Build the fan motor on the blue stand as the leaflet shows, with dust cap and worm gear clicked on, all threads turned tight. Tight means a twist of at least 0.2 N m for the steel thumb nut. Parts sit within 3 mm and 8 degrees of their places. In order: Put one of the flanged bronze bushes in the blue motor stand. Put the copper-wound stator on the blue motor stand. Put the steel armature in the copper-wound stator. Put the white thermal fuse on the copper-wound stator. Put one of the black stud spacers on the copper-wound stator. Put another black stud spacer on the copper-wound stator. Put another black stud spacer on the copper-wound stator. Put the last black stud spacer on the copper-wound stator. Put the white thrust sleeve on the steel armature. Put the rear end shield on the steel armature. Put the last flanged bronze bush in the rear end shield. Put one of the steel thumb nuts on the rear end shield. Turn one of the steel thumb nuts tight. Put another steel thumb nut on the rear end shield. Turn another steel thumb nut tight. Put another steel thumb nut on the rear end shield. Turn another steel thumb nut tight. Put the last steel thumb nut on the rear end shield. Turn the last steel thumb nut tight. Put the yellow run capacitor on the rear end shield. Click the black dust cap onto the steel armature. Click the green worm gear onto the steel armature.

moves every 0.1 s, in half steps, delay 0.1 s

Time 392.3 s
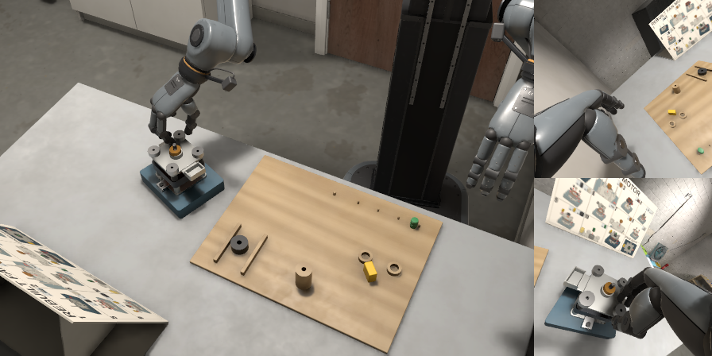C550 R449729476500600501414500450026t517526623i525568624m506568624r487540566e482648572 L585681409500600501556499583096t517513622i529394623m506393625r482393621e646692473

R499502502500462500500i500496500m500495500 L500498500
Ri500496500m500495500
Ri500496500m500495500
Ri500496500m500500499
Rt500504500i500499500m500498499
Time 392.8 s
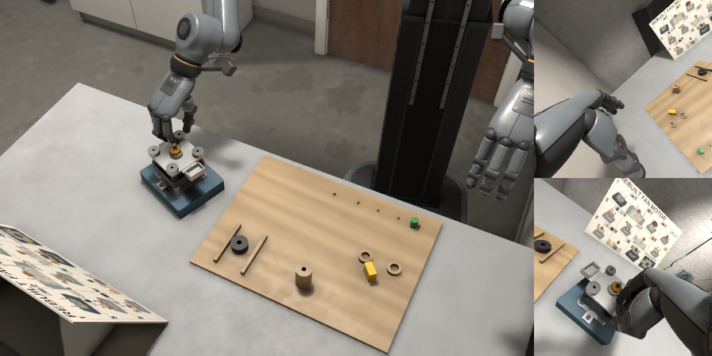C550 R449729476500600500432500427020t517524623i525561625m506561625r487540566e480640573 L585681408501600501556499583096t517513622i529394623m506393625r482393621e646692473

Rt501515497i500495498m500493497r500500498
Rt502523493i499490496m500489495r500500497
R500500500t502521494m500489495
Rt502521494i499489496m500488495r500500497
R500500500500506500500r500500497
R500500500500522500500
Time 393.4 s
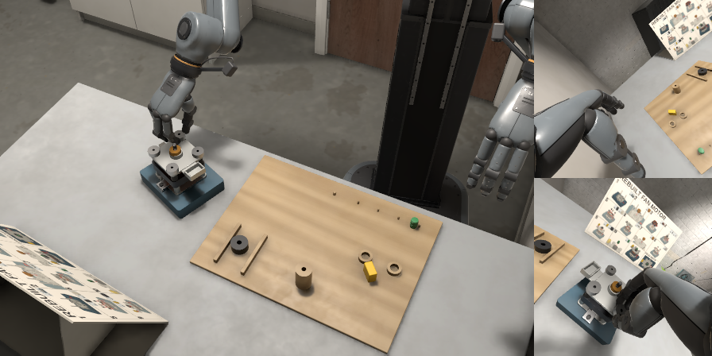C550 R449729476500600500432500427016t517528623i525560624m506560624r487540563e480640573 L585681408500600501556499583096t517513622i529394623m506393625r482393621e646692473

R500500500500536500500r500500497
R500500500500540500500t504524492i499488496m500487494
R500500500500540500500t506527490i499487495m500485493r500501497
R502500501500540500500t508530489i499486495m500483492e503532488
R502500501500540500500
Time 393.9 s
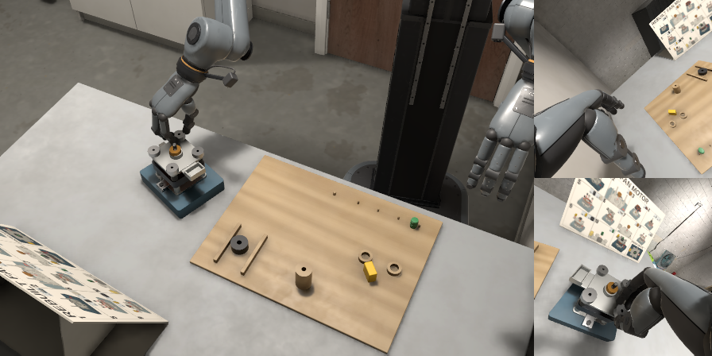C550 R449729476500600500414500449016t512528623i525560624m506560625r487541559e482649573 L585681408500600501556499583096t517513622i529394623m506393625r482393621e646692473

R502500501500540500500t511530489r500501499
R501500502500536500500t512531488m500482491
R501502502500524500500
R503502505502516501500
R503500505500514500500
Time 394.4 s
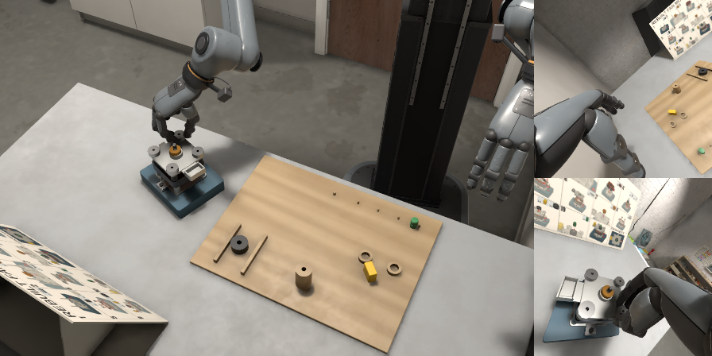C550 R449729475500600500402500478014t516529623i524557623m506562625r487542557e483657569 L585681408501600501556499583096t517513622i529394623m506393625r482393621e646693473

R501500504501516498500t507528489i499489496m500479490r500501499
R502500507501516498500
R502498501500496500500
hold
hold
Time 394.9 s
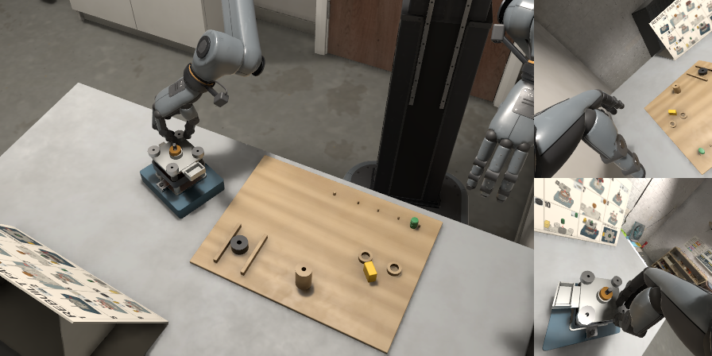C550 R449729475500600500401500486014t516529623i524556624m506562625r486543556e483659567 L585681408501600501556499583096t517513622i529394623m506393625r482393621e646693473

hold
hold
Rt504521493i499493497m500485493
Rt501506498i500498499m500495498
Rt500499500i500501500m500501500
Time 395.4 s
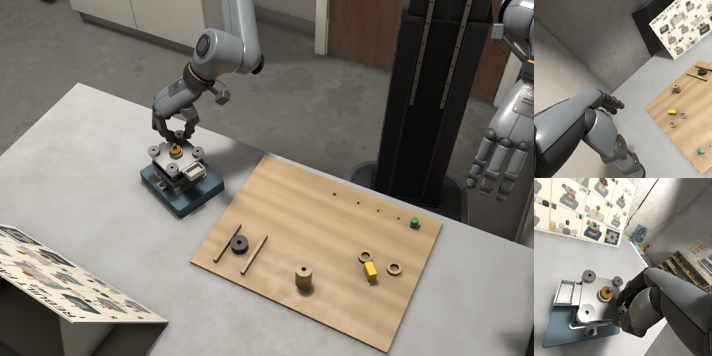C550 R449729475500600500401500484014t517529623i524557624m506562625r486543556e483659567 L585681408501600501556499583096t517513622i529394623m506393625r482393621e646693473

Rt500499500i500501500m500501500
Rt501498500i500502500m500501500
Rt501498500i500502500m500501500
Rt500496500i501507500m500505499r500499502
Rt500498500i501508500r500499505
Rt500500501m500502499r500499505
